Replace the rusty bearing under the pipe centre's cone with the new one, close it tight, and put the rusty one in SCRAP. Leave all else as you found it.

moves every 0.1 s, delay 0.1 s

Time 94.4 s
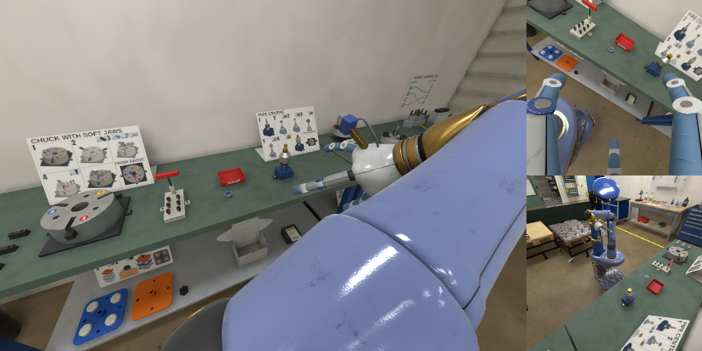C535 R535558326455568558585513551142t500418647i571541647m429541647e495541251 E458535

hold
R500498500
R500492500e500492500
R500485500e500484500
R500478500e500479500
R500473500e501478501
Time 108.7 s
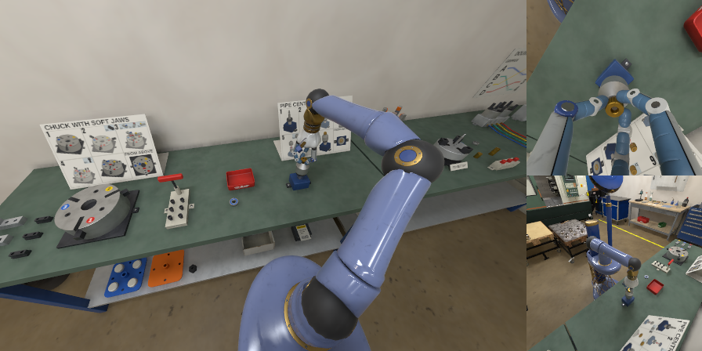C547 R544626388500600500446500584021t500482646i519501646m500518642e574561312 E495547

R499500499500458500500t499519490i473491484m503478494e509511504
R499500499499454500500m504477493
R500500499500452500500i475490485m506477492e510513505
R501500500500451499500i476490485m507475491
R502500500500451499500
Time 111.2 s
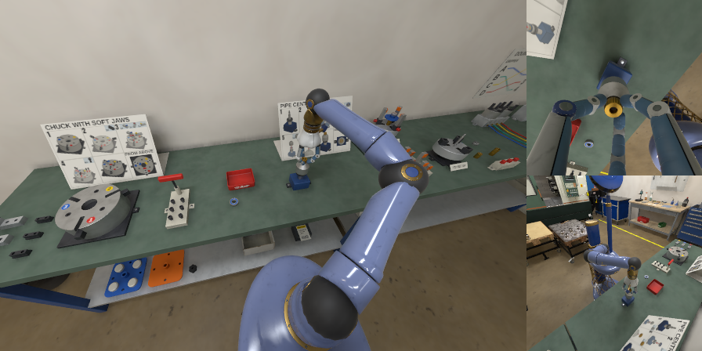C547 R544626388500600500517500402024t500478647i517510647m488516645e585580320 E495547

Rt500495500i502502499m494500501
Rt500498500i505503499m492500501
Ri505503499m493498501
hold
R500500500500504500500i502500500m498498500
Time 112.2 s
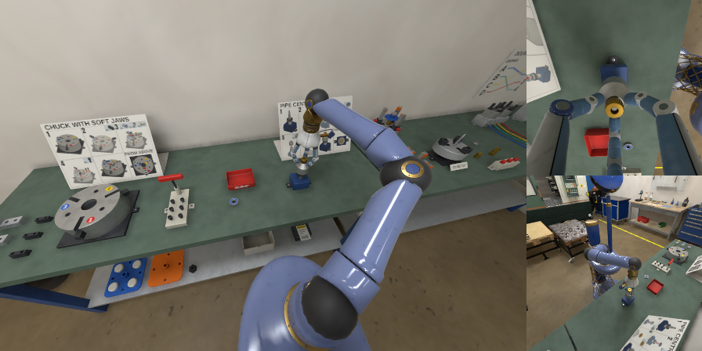C547 R544626388500600500446500416034t500475647i522513647m479513646e583575318 E495547

R500500500500556500500e495487495
R500499500500556500500
R500499500500557500500e493487495
R500499500501556500500
R500499500501556500500e493488495
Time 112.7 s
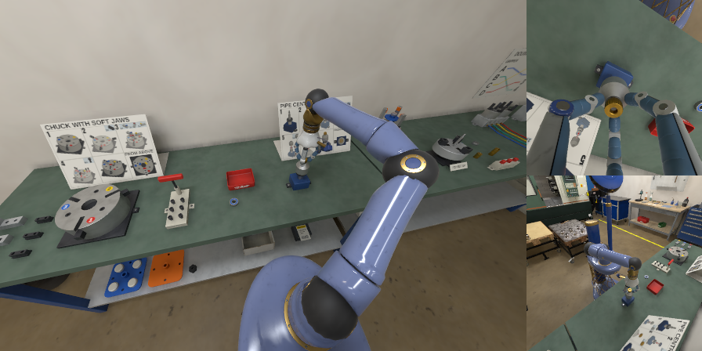C547 R544626388500600500400500505034t500475647i522513647m479513646e579568315 E495547

R500499500500556501500
R500500500500557501500
R500500500500557500500
R500499500501556500500e490488495
R501499500501557501500
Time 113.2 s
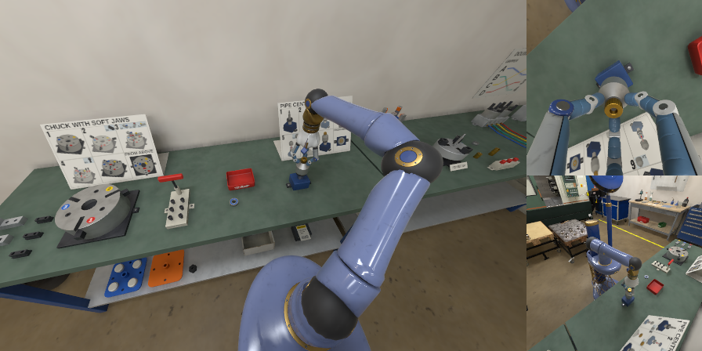C547 R544626388500600500453500589034t500475647i522513647m479513646e574561313 E495547

R501500500500556501500
R500499500500556500500e488489496
R500499500501556500500
R500499500501557501500
R500499500501557501500e487491496
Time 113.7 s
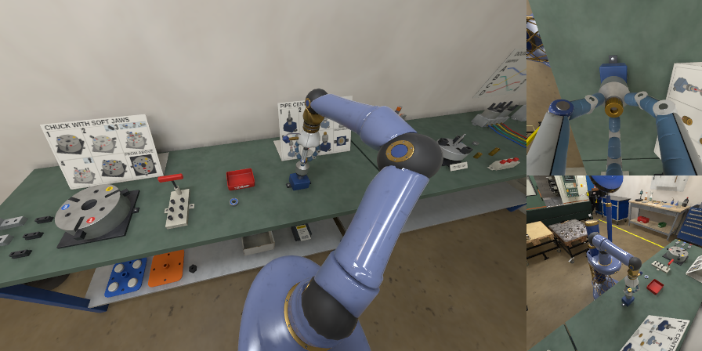C547 R544626388500600500553500585034t500475647i522513647m479513646e567555311 E495547

R500499500500557501500
R500499500500556500500
R500499500500556500500e488492498
R500500500501556500500
R500500500501556501500
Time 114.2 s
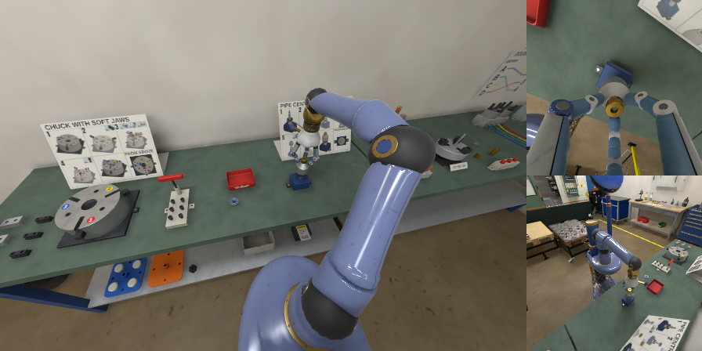C547 R544626388500600500600500497034t500475647i522513647m479513646e560551309 E495547

R499499499500556501500e488495498
R500499499500556500500
R500500500500553500500
R500499500501533500500
R500499500500512500500
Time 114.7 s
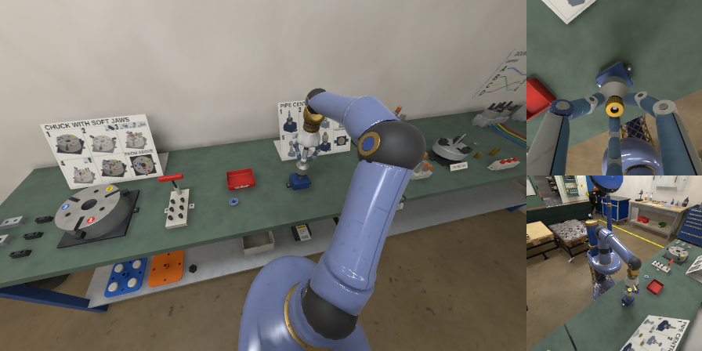C547 R544626388500600500559500419034t500475647i522513647m479513646e554548308 E495547

R500500500500502500500
hold
hold
Rt500503500i497498500m502498500
Rt500505500i495497500m504497500
Rt500505500i495497500
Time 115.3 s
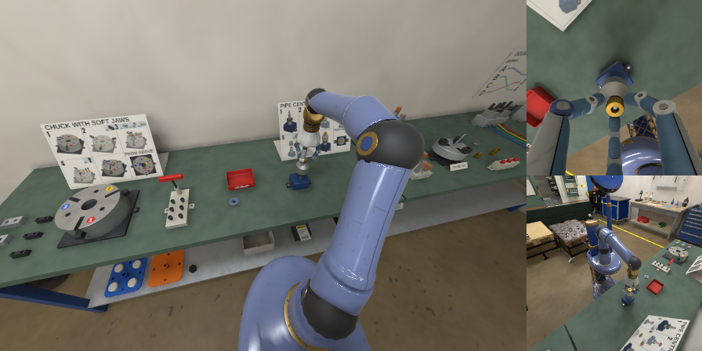C547 R544626388500600500558500418031t500477647i520512647m480512646e554548308 E495547

Rt500505500i495497500m504498500
Rt500505500i499499499m504498500
Rt500501500i498498499m501499500
Rt500505497i491495495m507496496
Rt500509495i486492493m511493494
R500500500500496500500i486492493e504502500
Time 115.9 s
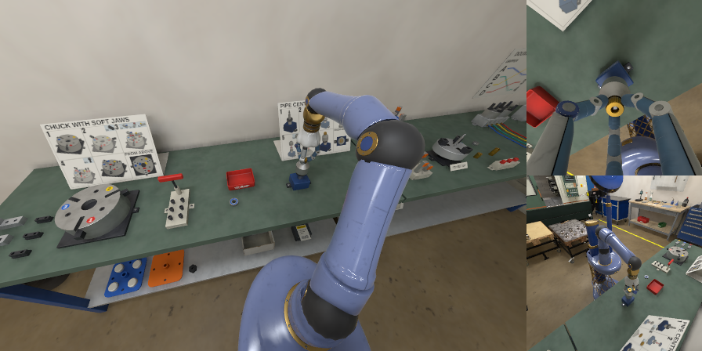C547 R544626388500600500558500418022t500482646i517510647m484509646e554548308 E495547

R500499500500477500500e508503501
R500499499500456500500
R500499499500445499500t500509496m512495494
R500499500500444499500t500511495i486491493m514494493e513506502
R500500500499444499500t500512495i485490492m516494492
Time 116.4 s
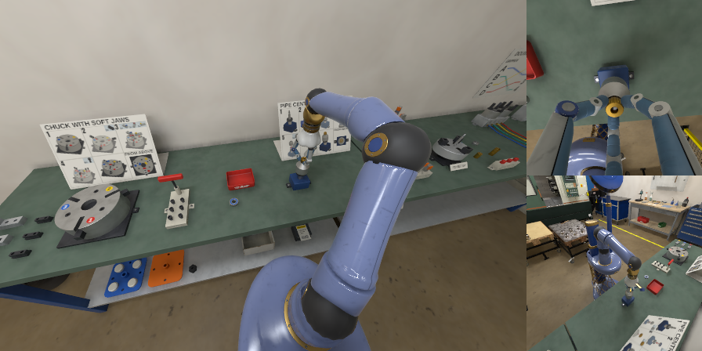C547 R544626388500600500598500480021t500482646i516510646m483509646e559550309 E495547

R500499500499444500500t500512494i484489491m517493491
R500499500499444500500e515508502
R500500500500444500500
R501500500500443500500
R500500500500443500500e514510503
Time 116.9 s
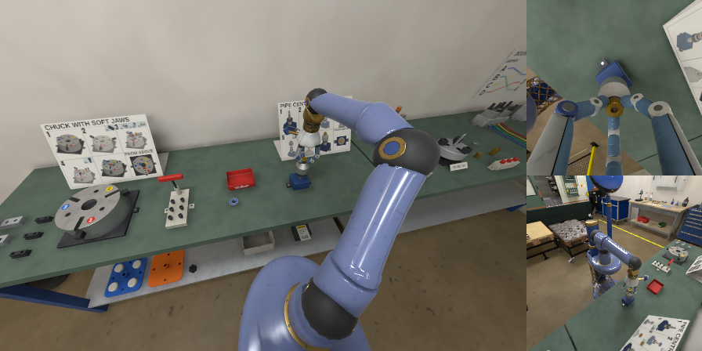C547 R544626388500600500567500574021t500482646i516510646m483509646e566554310 E495547

R500500500500444500500
R500500500499443499500e514512505
R500500500499443499500
R500500501499444500500
R500500500500444500500e513513505
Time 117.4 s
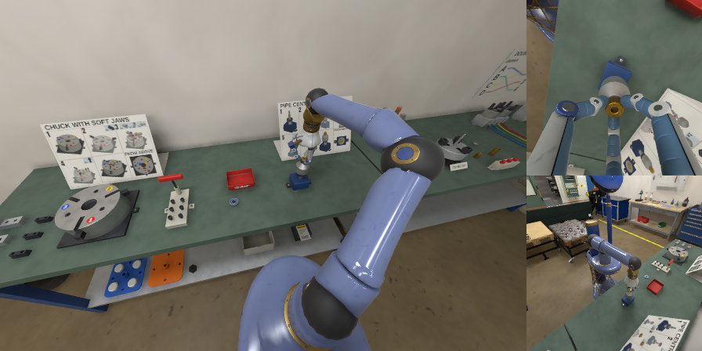C547 R544626388500600500470500595021t500482646i516510646m483509646e573560312 E495547

R499500500500444500500
R499500500500444499500
R499500500500443499500e510514506
R499500500499443500500
R499500500499443500500m518494491
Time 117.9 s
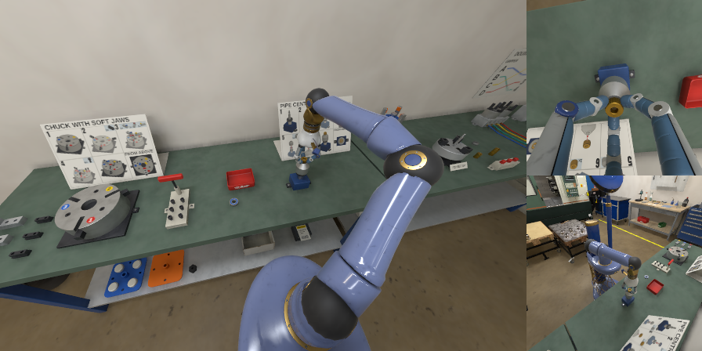C547 R544626388500600500403500522021t500482646i516510646m483509646e579567315 E495547

R499500500500443499500e508515506
R499500500500443499500
R499500500500444500500
R499500500500444500500e507514506
R499500500500443500500
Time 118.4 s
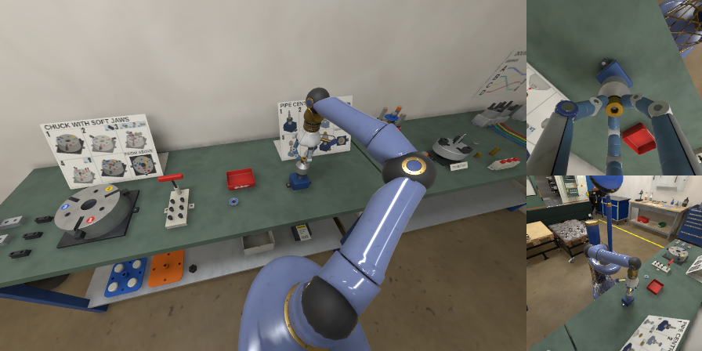C547 R544625388500600500431500427021t500482646i516509646m484509646e583574317 E495547

R499500500500443499500
R499500499500443499500e504513505
R499500499500448500500
R500500500500466500500
hold
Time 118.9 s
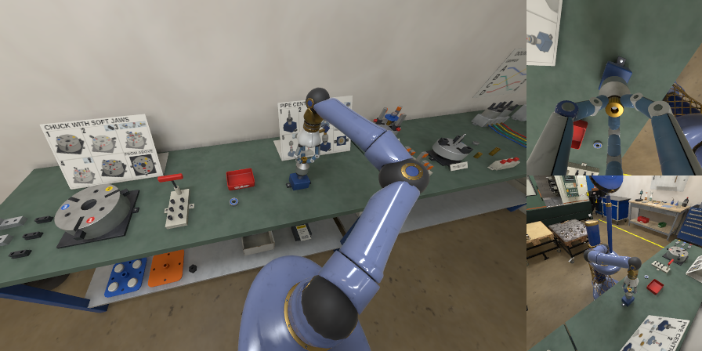C547 R544625388500600500515500401021t500482646i516509646m484509646e584580320 E495547

R499500500500498500500t500511495i486491493m514496493
Rt500509497i489493495m512497495
Rt500506497i491495496m509498496
Rt500502499i497498499m503499499
Rt500499500i499500500m499500500
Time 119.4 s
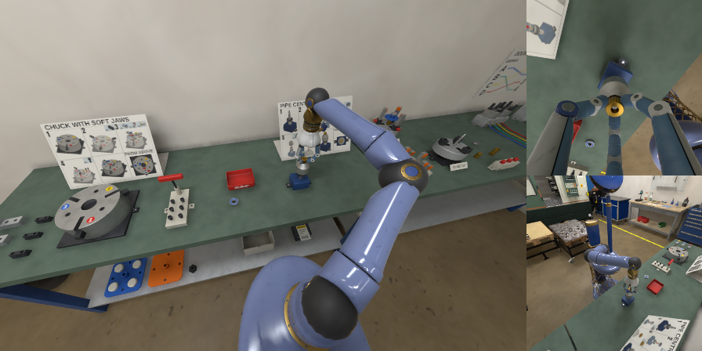C547 R544625388500600500517500401024t500481646i518510647m483510646e584579320 E495547

Rt500499500i500500499m499500500
Rt500498500i501501500m498501500
Rt500498500i501501500m498501500
Rt500496500i503502500m497502500
Rt500497500m498501500
hold
Rt500499500m499501500
R501500499500504500500m498501500
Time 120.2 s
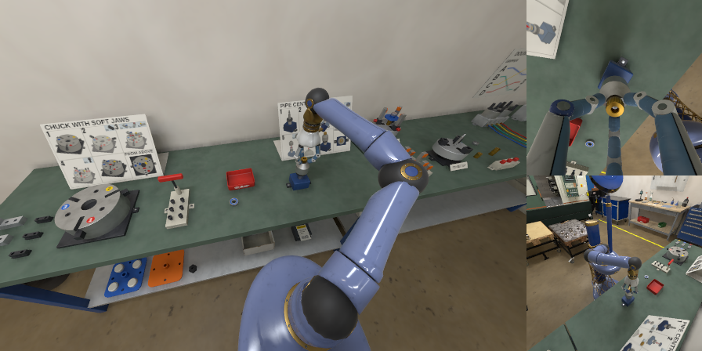C547 R543625388500600500517500401031t500476646i521512647m480511646e584580320 E495547

R501500499500523500500t500499500e499497499
R500500500500544500500
R500499500500554500500e496489496
R500499500500557501500
R500500500500557501500
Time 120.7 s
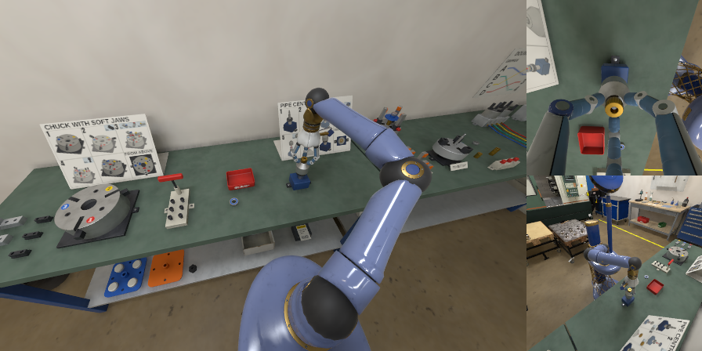C547 R544625388500600500455500411034t500475646i522512647m478512646e583575318 E495547

R500500500500557500500e495488495
R500499500500556500500
R500499500500556500500
R500499500501557500500e493487495
R500499500501557501500
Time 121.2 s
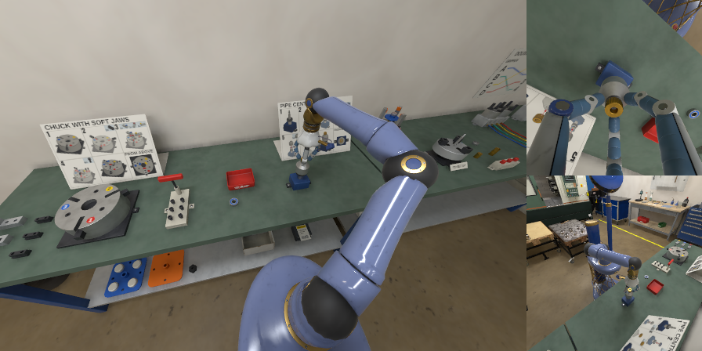C547 R544626388500600500400500494034t500475646i522512647m478512646e579568315 E495547

R501500500500556501500
R500500500500557501500e490487495
R500499500500557500500
R500499500500557500500e490488495
R500499500501557500500
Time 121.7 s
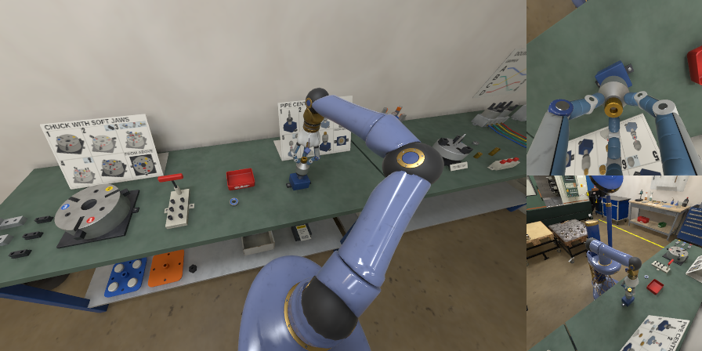C547 R544626388500600500445501583034t500475646i522512647m478512646e574561313 E495547

R500500500501556501500
R500499500501556501500e489489496
R500499500500556501500
R500500500500556501500
R500500500500557500500e487491496
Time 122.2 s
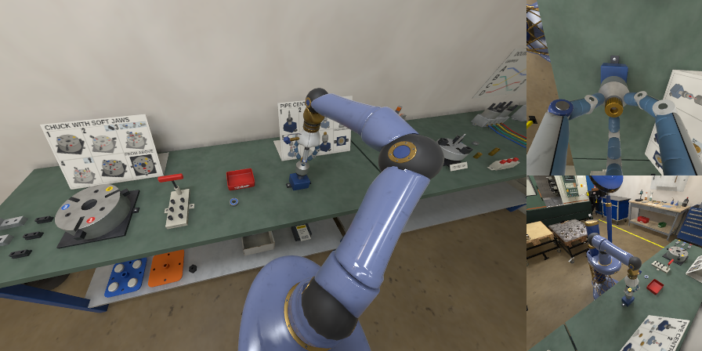C547 R544626388500600500544500590034t500475646i522512647m478512646e567555310 E495547

R500499500500556500500
R501499500501556500500
R500499500501556500500e488492496
R499499499500556501500
R500500500500557501500
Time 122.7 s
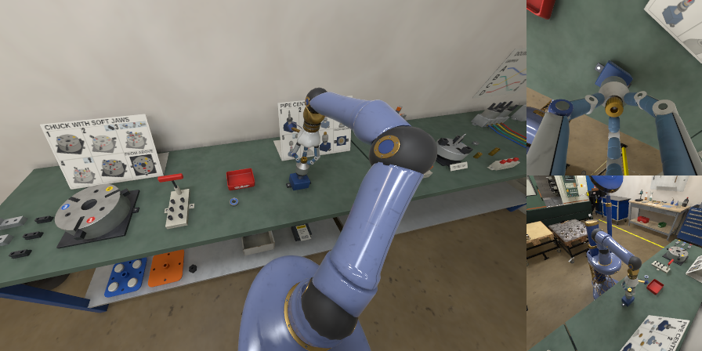C547 R544626388500600500600500508034t500475646i522512647m478512646e561551309 E495547

R500499500501557500500
R500499500501556500500e489495498
R500500500500552500500
R500500500500533500500
R499499500500512500500
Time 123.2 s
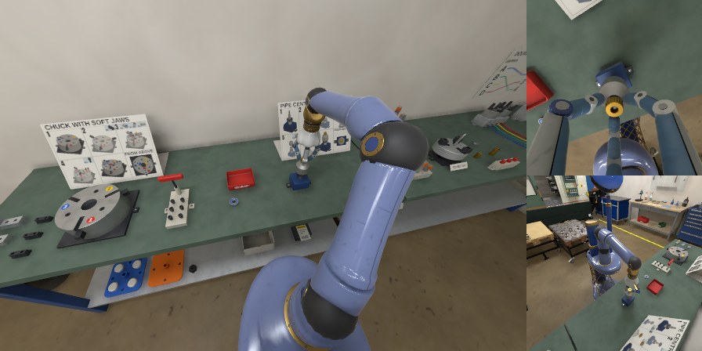C547 R544626388500600500561500421034t500475646i522512647m478512646e554548308 E495547

hold
R501500500500500500500
R500500500t500502500i497498499m501499500
Rt500505500i495497499m503498500
hold
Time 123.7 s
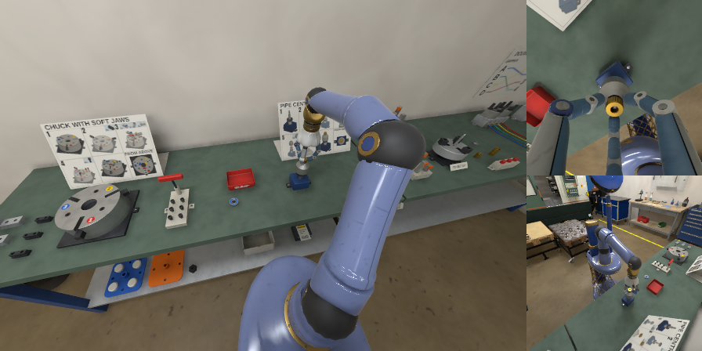C547 R544625388500600500558500418030t500477646i520511646m479512646e554548308 E495547

Rt500505500i496498500m503498500
Rt500505500i500501500m504498500
Rt500502500i501501500
Rt500499500m504498500
Rt500505498i493496497m504497498
Rt500510496i488493495m509495495
Rt500507497i492495497m506497497
R500500500500496500500t500508496i491495496m507496496
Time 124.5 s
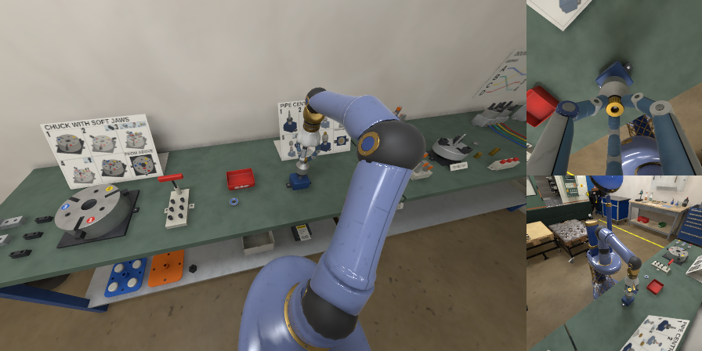C547 R544626388500600500558500418022t500482647i517510646m484509646e554548308 E495547

R500500500500477500500t500509496i490494495m509494495
R500500500500456500500i489493495m510494495e511504501
R501500499500446499500t500509496i489492495m511494495
R501500500500443499500t500511495i487491493m513493493
R500500500499443500500t500512495i487490493m515493493e514507502
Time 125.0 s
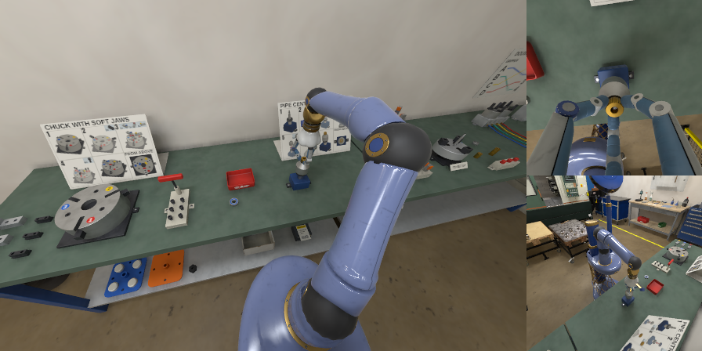C547 R544626388501600500598500480021t500482646i516510646m483508646e559550309 E495547

R500500500499444500500t500513494i486490492m516493492
R500500500500444500500e515508502
R500500500500443500500
R501500500499443500500
R500500500500443499500e514510504
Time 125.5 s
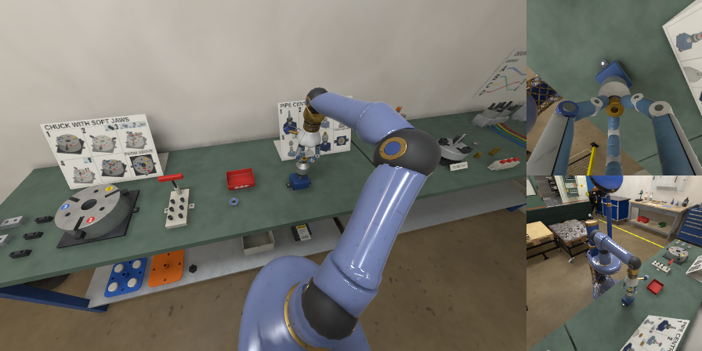C547 R544625388500600500567500574021t500483646i516510646m483509646e566554310 E495547

R500500500500444499500
R500500501500444500500
R500500501499444500500e514512505
R500500501499443499500
R500500501500444499500e513513506
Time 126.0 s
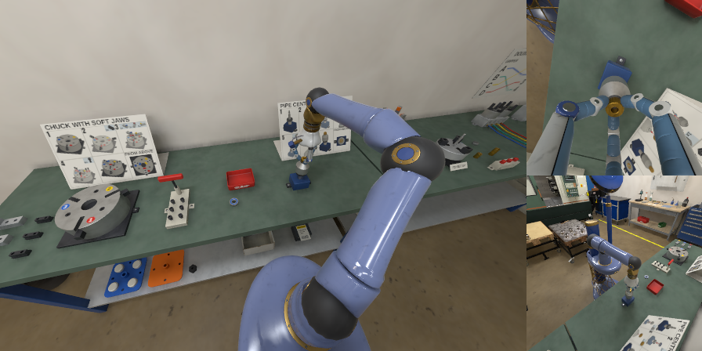C547 R544625388500600500470500595021t500483646i516510646m483508646e573560312 E495547

R499500500500443500500
R499500500499443500500
R499500500500444499500i487489492e510515506
R499500500500444500500
R499500500499444500500
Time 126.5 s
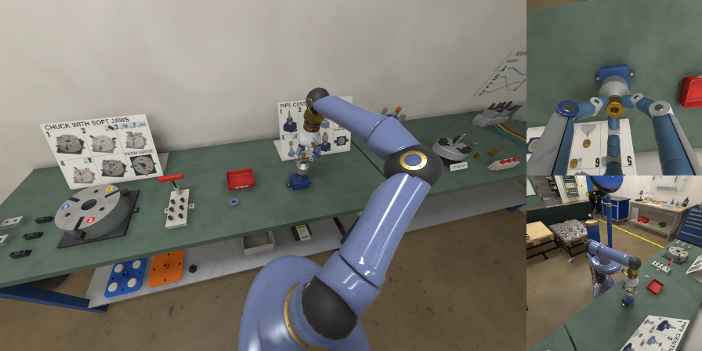C547 R544625388500600500401500512021t500483646i516509646m483509646e579567315 E495547

R499501500500444499500e508514506
R499501500500443499500
R499500500500443500500
R499500500499443500500e506514506
R499501499500443500500
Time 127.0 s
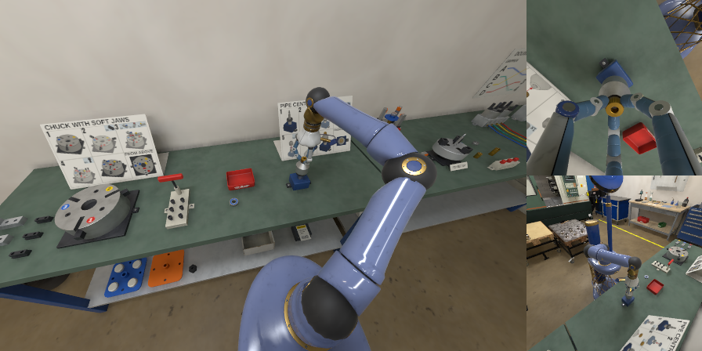C547 R544625388500600500431500427021t500482646i517509646m484509646e583574318 E495547

R499501499500443499500e505514505
R499500499500444499500
R499501499499448500500
R500501499500466500500e503508504
hold
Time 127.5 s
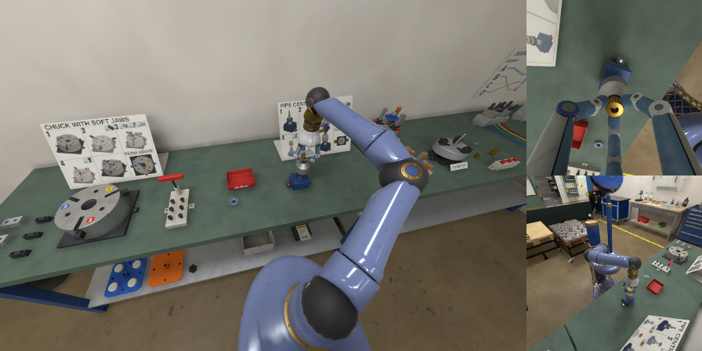C547 R544625388500600500515500401020t500482646i517509646m484508646e584580320 E495547

R500501500500498500500
Ri486491493m514492493
hold
Rt500510496i489493495m511494495
Rt500503498i496497498m504498498
Rt500499500i501500500m500501500
Rt500499500m499501500
Rt500498500i502501500m499501500
Rt500498500i502501500m498501500
Rt500496500i503502500m497502500
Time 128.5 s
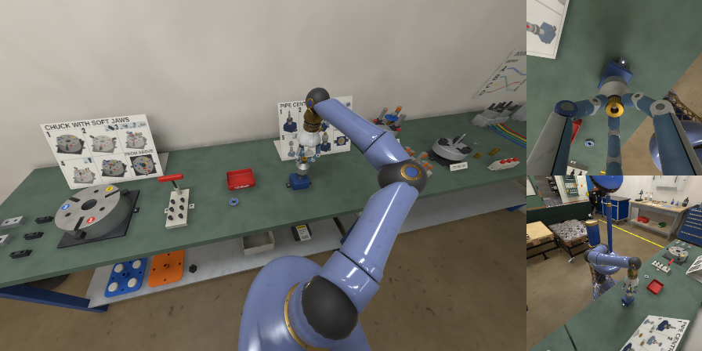C547 R544625388500600500517500402025t500480647i519510646m482510646e585580320 E495547

Rt500497500
Rt500497500i501501500
Ri500501500
R500499499500504500500i500501500m499501500
R500499499500523500500
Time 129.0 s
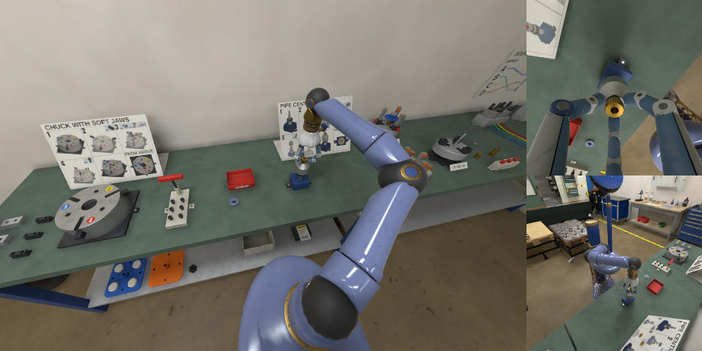C547 R544625388500600500515500401032t500475647i521512646m479511646e585580320 E495547

R500500500500544500500e497491497
R500500500500555500500
R500500500500556500500
R500499500501556500500e495488495
R500499500501556501500
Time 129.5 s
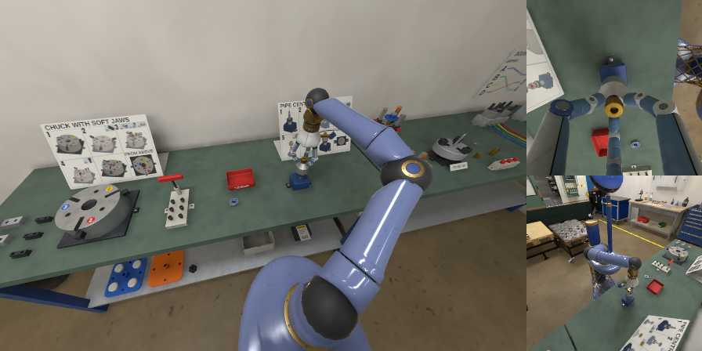C547 R544626388501600500437500422033t500475647i521512646m479512646e582574318 E495547

R500499500500556501500
R500499500500557500500e493487496
R500499500500557500500
R500500500500556501500
R500499500501556501500e492488495
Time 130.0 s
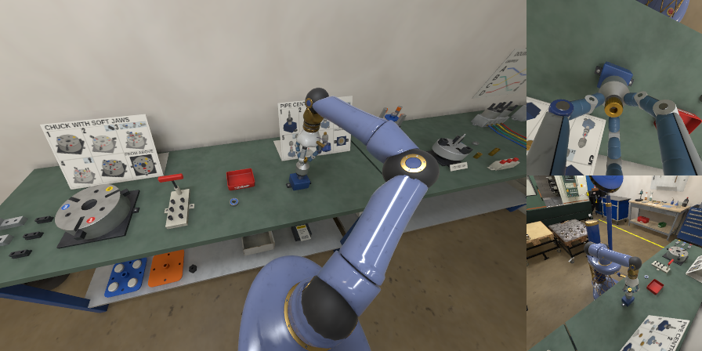C547 R544626388500600500401500514033t500475647i521512646m479512646e578567315 E495547

R500499500501557500500
R501500500500557500500
R500500500500557501500e489488496
R500499500500556501500
R500499500501557501500e489489496
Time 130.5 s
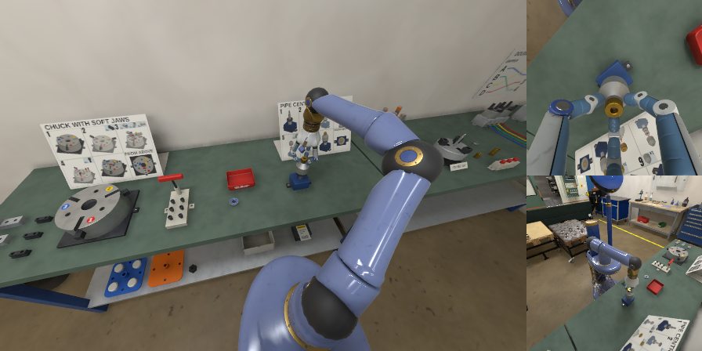C547 R544625388500600500473500596033t500475647i521512646m479512646e573560312 E495547

R500499500501556500500
R501500500500556500500
R500499500500557500500e488490497
R500499500501556501500
R500500500501556501500
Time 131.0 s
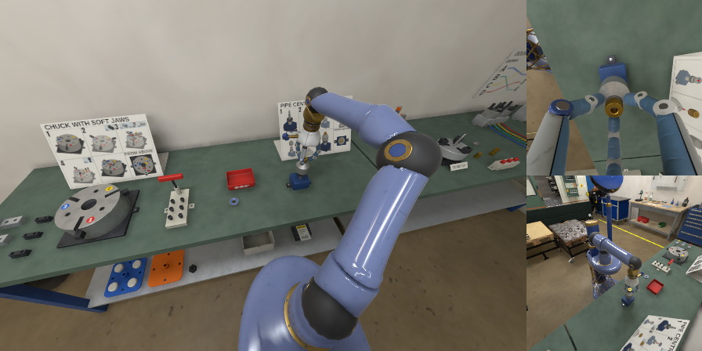C547 R544625388500600500562500578033t500475647i521512646m479512646e566554310 E495547

R500499500500555500500e487492497
R500499500500556500500
R501500500501556500500
R500500499501557500500e489494497
R499499500500553501500
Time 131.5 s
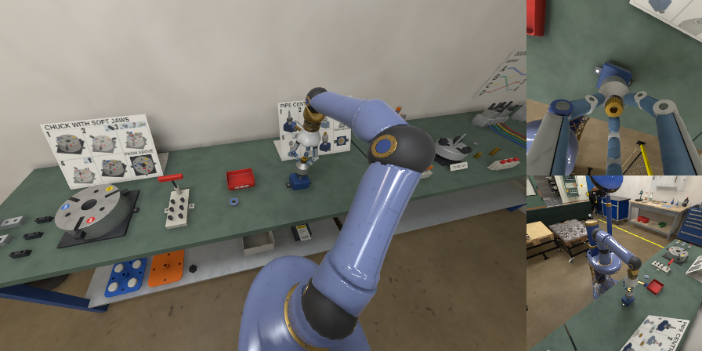C547 R544625388500600500599500487033t500475647i521512646m479512646e559550309 E495547

R500499500500533501500
R500499500500513500500
hold
hold
Rt500503500i498499500m501499500
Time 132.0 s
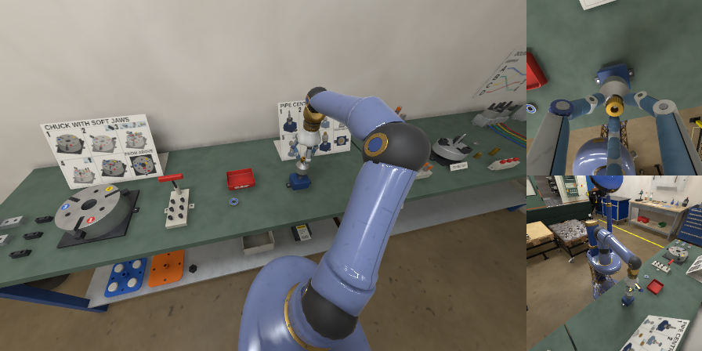C547 R544625388500600500586500448033t500475647i521512646m479512646e557549309 E495547

Rt500505500i496498500m503498500
Rt500505500
Rt500505500i496498500m503498500
Rt500505500i496498500m504498500
Rt500500499i501500500
Rt500501499i499499499m501500500
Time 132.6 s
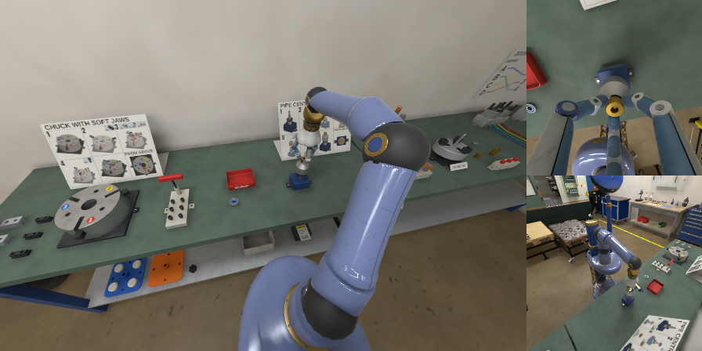C547 R544625388500600500586500449024t500481647i518510647m482510647e557549309 E495547

Rt500506497i492495496m506497497
Rt500511496i487493494m510494495
Rm511494494
R500500500500496500500m510494495
R500500500500477500500
R501500499500456500500
R501500499500446499500i488492494m511494494e514505501
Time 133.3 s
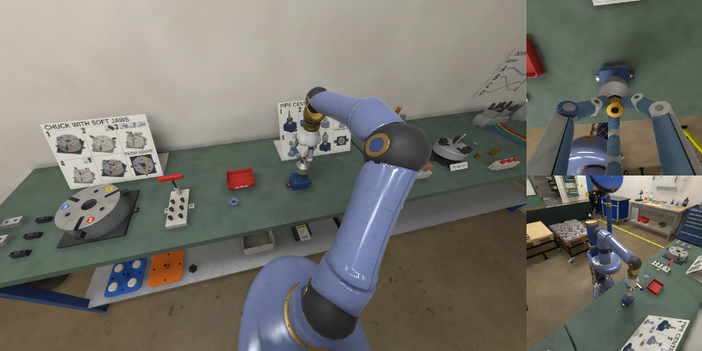C547 R543625388500600500598500479021t500483646i516510646m483509646e559550309 E495547

R501500500500443499500t500511495i487491493m513494493
R501500500500443500500t500512494i485490492m515493492
R500500500500443500500t500513494e514509503
R500500500499443500500
R500500500499443499500
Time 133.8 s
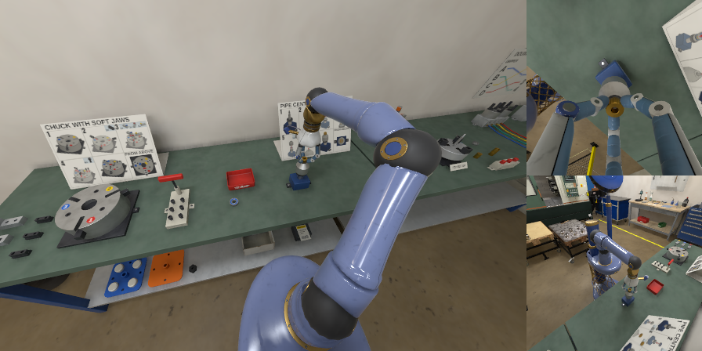C547 R543625388500600500567500574021t500483646i516510646m483509646e566554310 E495547

R500500501500443499500e514511504
R500500501500444500500
R500500501499443500500
R500500501500443499500e513513505
R500500501500444500500
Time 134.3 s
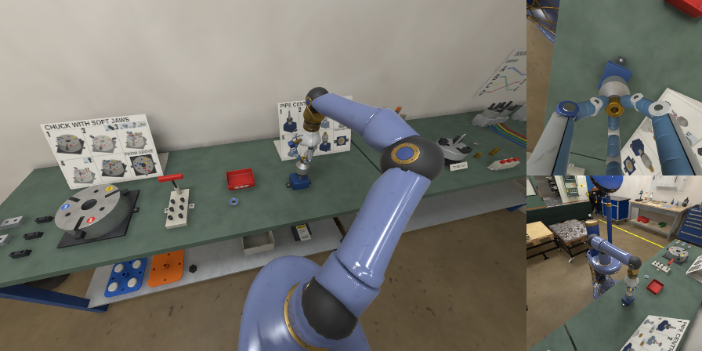C547 R544625388500600500470500595021t500483646i516509646m483509646e573560312 E495547

R500500501500444500500
R499501501500443499500e511514506
R499500500500444499500
R499500501499443500500
R499501500499443500500e508515507
